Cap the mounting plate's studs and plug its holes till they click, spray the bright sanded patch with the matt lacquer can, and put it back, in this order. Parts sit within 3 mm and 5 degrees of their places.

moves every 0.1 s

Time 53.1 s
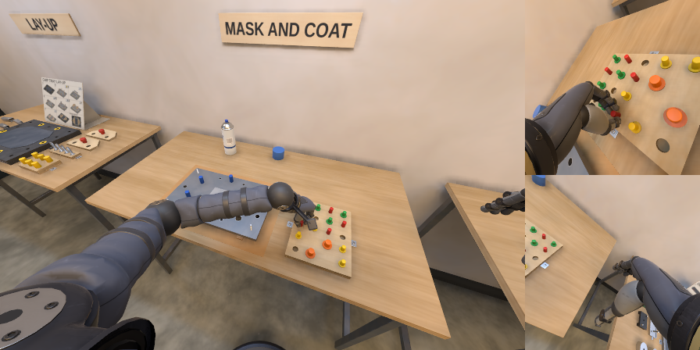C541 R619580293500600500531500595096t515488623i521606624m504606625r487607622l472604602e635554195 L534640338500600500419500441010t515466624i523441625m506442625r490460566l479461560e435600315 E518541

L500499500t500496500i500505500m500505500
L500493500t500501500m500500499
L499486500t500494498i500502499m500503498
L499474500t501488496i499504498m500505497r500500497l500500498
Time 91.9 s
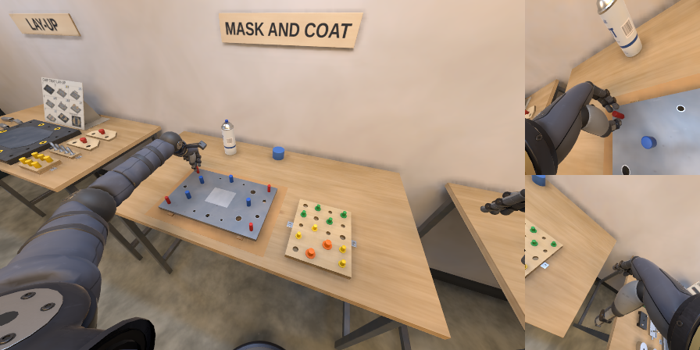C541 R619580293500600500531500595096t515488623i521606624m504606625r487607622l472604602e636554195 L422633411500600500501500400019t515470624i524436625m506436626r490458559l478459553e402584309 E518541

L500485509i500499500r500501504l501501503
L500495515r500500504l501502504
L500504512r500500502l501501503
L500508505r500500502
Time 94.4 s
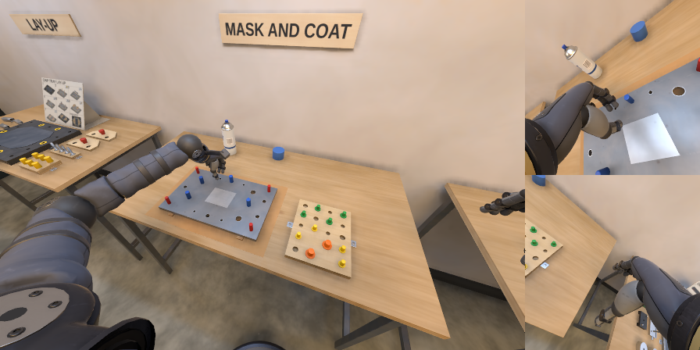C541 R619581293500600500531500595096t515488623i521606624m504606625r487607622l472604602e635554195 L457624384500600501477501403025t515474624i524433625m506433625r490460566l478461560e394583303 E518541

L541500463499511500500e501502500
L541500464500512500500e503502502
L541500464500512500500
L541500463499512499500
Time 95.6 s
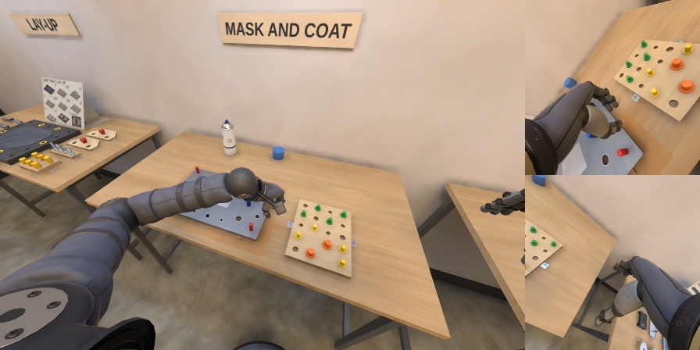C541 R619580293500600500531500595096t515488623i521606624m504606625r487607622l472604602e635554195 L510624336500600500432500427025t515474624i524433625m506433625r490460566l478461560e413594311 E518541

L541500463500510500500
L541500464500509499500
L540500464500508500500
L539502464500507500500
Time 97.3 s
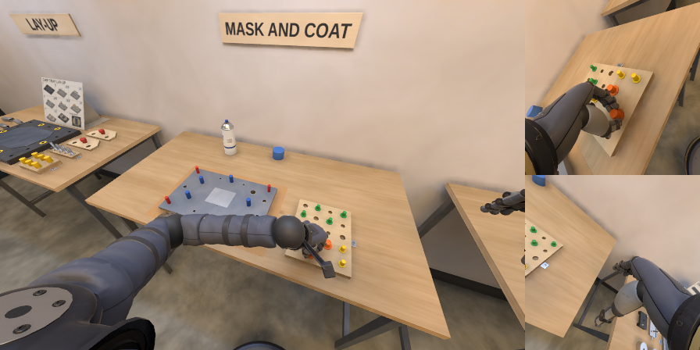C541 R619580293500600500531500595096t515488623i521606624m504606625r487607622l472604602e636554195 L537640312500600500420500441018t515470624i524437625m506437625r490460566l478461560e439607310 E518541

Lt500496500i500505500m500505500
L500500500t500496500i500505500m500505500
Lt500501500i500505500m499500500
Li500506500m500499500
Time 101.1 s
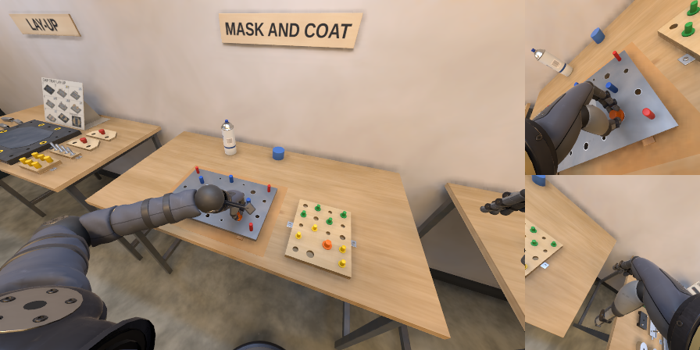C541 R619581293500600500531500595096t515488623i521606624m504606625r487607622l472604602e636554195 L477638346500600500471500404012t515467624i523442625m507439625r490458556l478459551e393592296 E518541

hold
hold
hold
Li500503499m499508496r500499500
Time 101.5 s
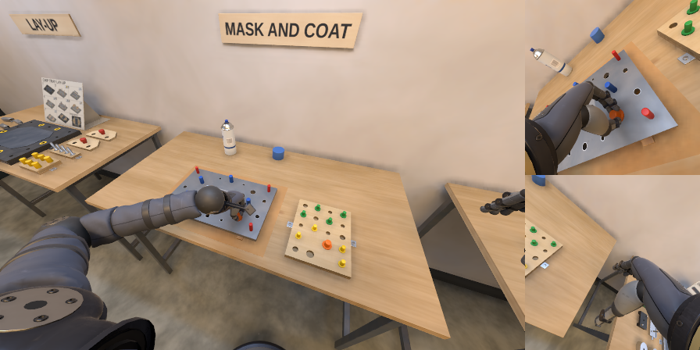C541 R619581293500600500531500595096t515488623i521606624m504606625r487607622l472604602e635554195 L477639346500600500471500404012t515467624i523442625m507439625r490458556l478459551e393592296 E518541

hold
L500503500
L501507500
L501510500
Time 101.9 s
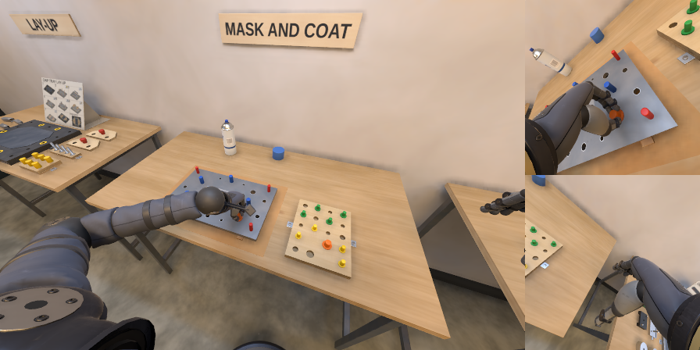C541 R619581293500600500531500595096t515488623i521606624m504606625r487607622l472604602e635554195 L477640346500600501471501404011t516467624i524443625m506440625r490457556l478459551e393593296 E518541

L500512500499500500500t499489497
L499514499t499487496
L498515499t499485495m500507498
L498516499t501485496i499504499m500506499
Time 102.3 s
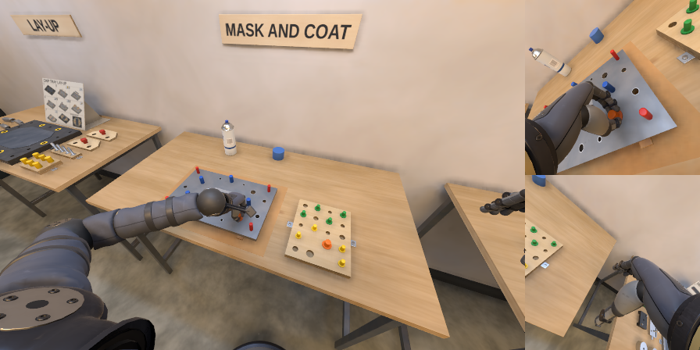C541 R619581293500600500531500595096t515488623i521606624m504606625r487607622l472604602e635554196 L478641347501600502471502404011t516468624i524444624m506441624r490457556l478459551e393594297 E518541

L498515500
hold
hold
L498509499t501486496
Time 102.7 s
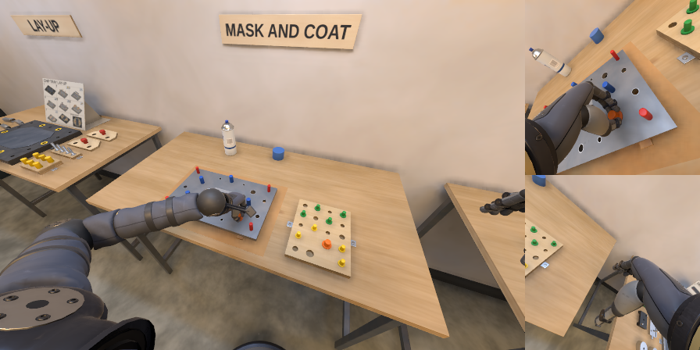C541 R619581293500600500531500595096t515488623i521606624m504606625r487607622l472604602e635554196 L478641347501600502471502404010t516468624i523444624m506441624r490457556l478459551e393594297 E518541

L498503499t500494498i500502499m500502499
L498501500t500501500i500500499m500501500
L498499500t500503500i500498500m500499500
L499493499t499503500i500497500m500497500
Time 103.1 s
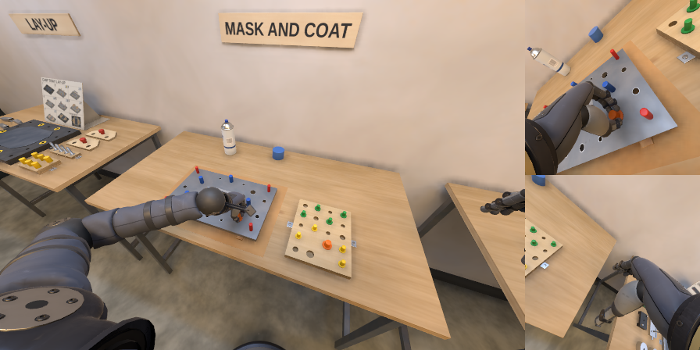C541 R619581293500600500531500595096t515488623i521606624m504606625r487607622l472604602e635554195 L477640346500600500471500404014t516470624i524442624m506439625r490457556l478459551e393593296 E518541

L500485499t499504500i500496501m500496500e499492504
L502471499i500493501m500495500r500501502l500501502e500488508
L508462497500501500500i500493501r500500504l501502505
L524467491500504500500r500501504l500501504
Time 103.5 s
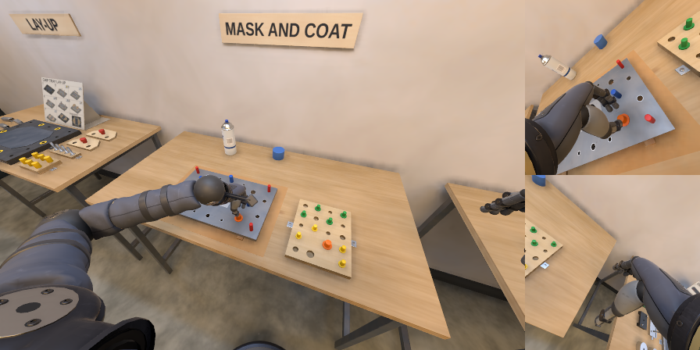C541 R619581293500600500531500595096t515488623i521606624m504606625r487607622l472604602e636554195 L480628345500600500470500405024t516473624i524435625m506434625r490458559l478460554e394590299 E518541

L540478485500508500500r500503504
L549490483500511500500r500502504l500500502
L552497482500512500500r500501505
L552500482500514500500e542511519
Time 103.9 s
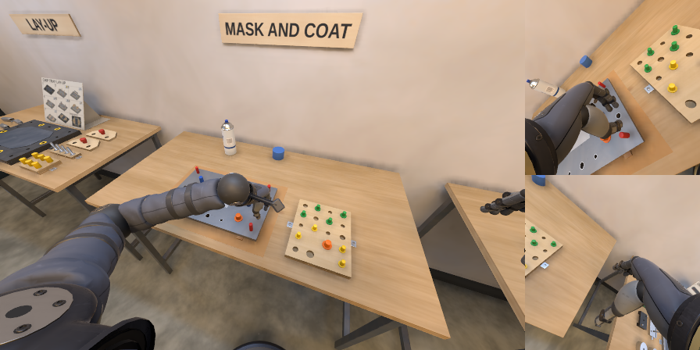C541 R619581293500600500531500595096t515488623i521606624m504606625r487607622l472604602e635554195 L498624338500600500457500410025t516474624i524434625m506434625r490460563l478460556e409595308 E518541

L552500481500515500500r500500502l501500502e542508517
L552500481500515500500r500500501e543507514
L552500481500515500500e543507511
L552500481500515499500l500500502e543504510
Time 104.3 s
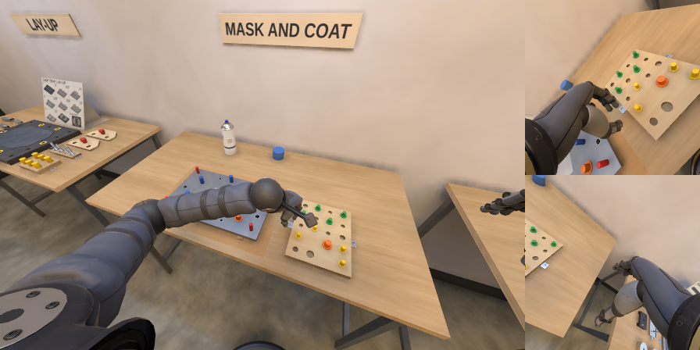C541 R619581293500600500531500595096t515488623i521606624m504606625r487607622l472604602e635554195 L524624329500600500436500423025t516474624i524434625m506434625r490460566l479460558e428599314 E518541

L552500482500515499500
L552499482500514500500
L550502482500512500500
L544512484500509499500
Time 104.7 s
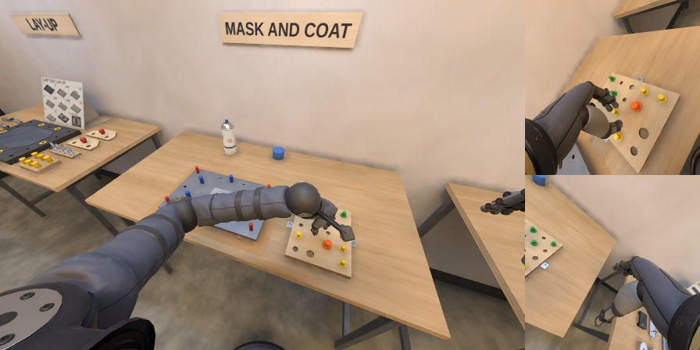C541 R619580293500600500531500595096t515488623i521606624m504606625r487607622l472604602e635554195 L546625322500600500422500437025t516474624i524434625m506434625r490460566l478460560e447599317 E518541

L535523487500506499500
L519529492500503499500
L506530498
L499525500t499499500
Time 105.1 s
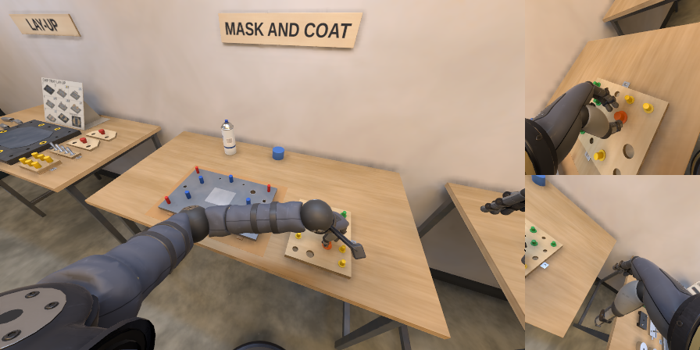C541 R619580293500600500531500595096t515488623i521606624m504606625r487607622l472604602e635554195 L553637319500600500420500441025t516474624i524434625m506434625r490460566l478460560e454604313 E518541

L498517500
L499509500
hold
hold
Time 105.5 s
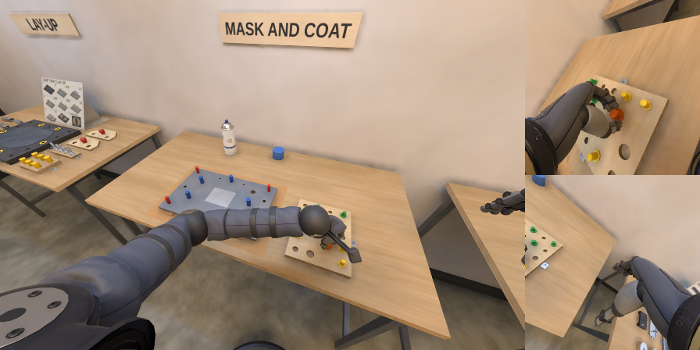C541 R619580293500600500531500595096t515488623i521606624m504606625r487607622l472604602e635554195 L553640319501600500420500441024t515473624i524434625m506434625r490460566l478460560e453606312 E518541

hold
L499500500t500496500i500505500m500503500
L499501500t500495500m500504500
L500501500t500495500i500506500m500504500
Lt500495500i500506500m500504500
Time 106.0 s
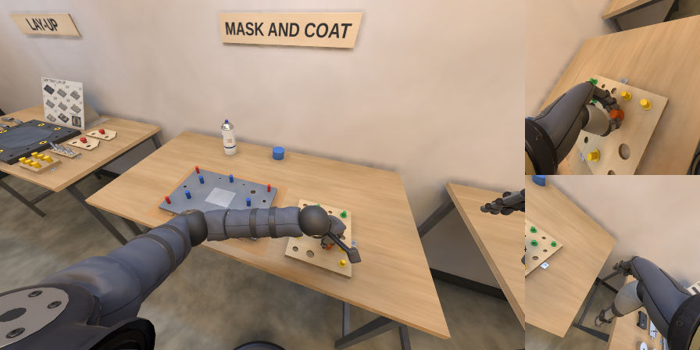C541 R619580293500600500531500595096t515488623i521606624m504606625r487607622l472604602e635554195 L553640319501600500420500440015t515468625i524439626m506437625r490460566l478460560e453606312 E518541

Lt500495500i500506500m500504500
L500499500t500499500i500502500m501500500
L499494500t501494498i499503499m500502499l501500499
L499486500t501488496i498505498m500504498r500500497l501500498e501491506
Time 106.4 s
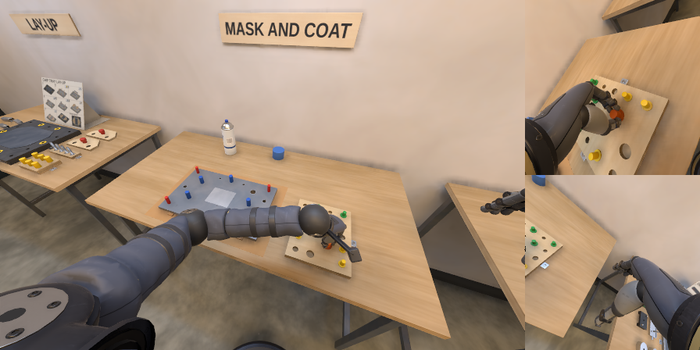C541 R619580293500600500531500595096t515488623i521606624m504606625r487607622l472604602e635554195 L553638319501600500420500440013t515467625i524441626m506438625r490460566l479460559e453606312 E518541

L500474500t502485495i498507497m499507497l501500497
L498465502t501488496i499506497m500506497r500500497
L489464511500498500500t501491497i499505498m500505498r500500497l501500498
L477469522500496500500r500500497l500500498
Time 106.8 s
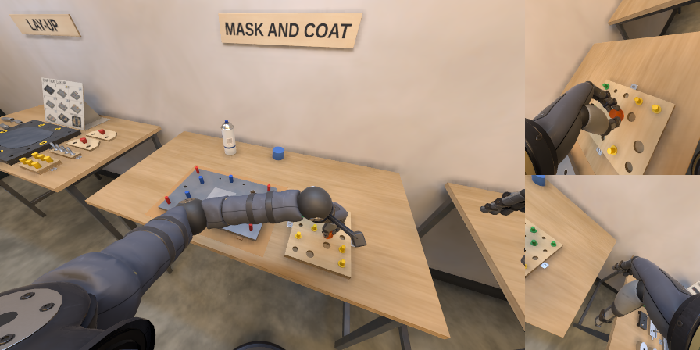C541 R619581293500600500531500595096t515488623i521606624m504606625r487607622l472604602e635554195 L549625322501600500421501439012t515467624i524441625m506438625r490460562l479460556e453600316 E518541

L467482530500493500500l500500498
L462495535500491500500r500500497l500500498
L460500537500489500500
L461500538500488501500r500499497l500499498e467493500
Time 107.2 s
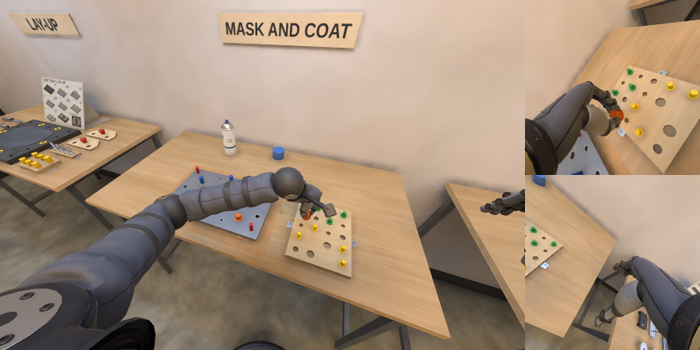C541 R619581293500600500531500595096t515488623i521606624m504606625r487607622l472604602e636554195 L534622337501600500430501428012t515467624i524441625m506438625r490460559l479460554e440597317 E518541

L461501538500487501500e469493499
L461501537500486500500e471494498
L460501537500486500500r500499499l500499498
L460500537500486500500
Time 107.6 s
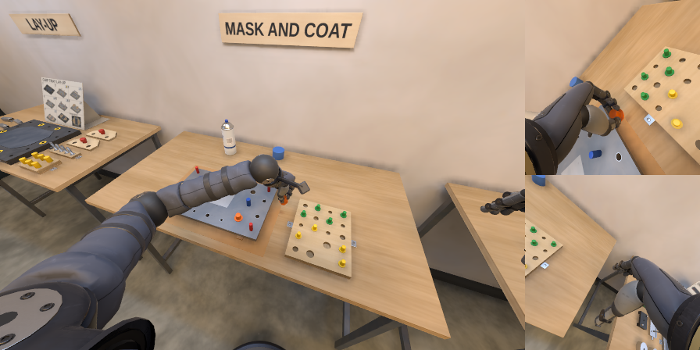C541 R619580293500600500531500595096t515488623i521606624m504606625r487607622l472604602e635554195 L516622354501600500446500416012t515467624i524441625m506438625r490459557l478459552e428594316 E518541

L460500537500487500500
L461500537500487500500r499499499
L461500538500488501500
L462501537500490501500
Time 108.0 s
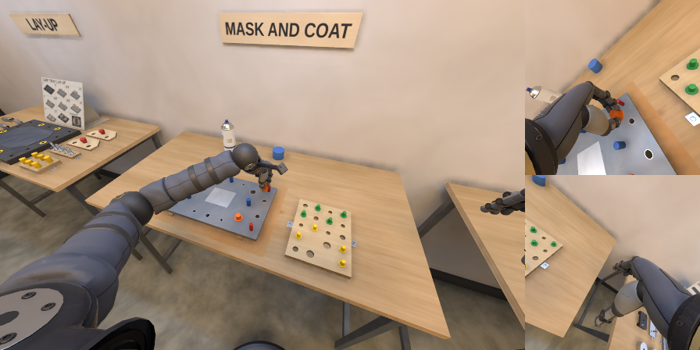C541 R619580293500600500531500595096t515488623i521606624m504606625r487607622l472604602e635554195 L499622370500600500463500407012t515467624i524441625m506438625r490458556l478458551e419592315 E518541

L466504532501492500500
L473509525501494500500
L483518515500497500500e493501496
L493525507500499500500e496505495
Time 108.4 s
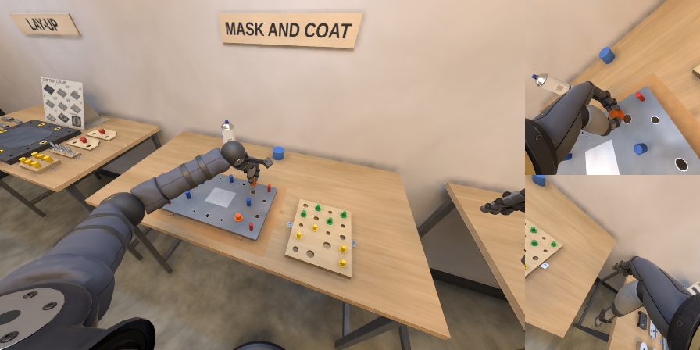C541 R619580293500600500531500595096t515488623i521606624m504606625r487607622l472604602e636554195 L490628379500600500469500405012t515467624i524441625m506438625r490458556l478458551e415591313 E518541

L498525502
L500518500
L500509499
hold
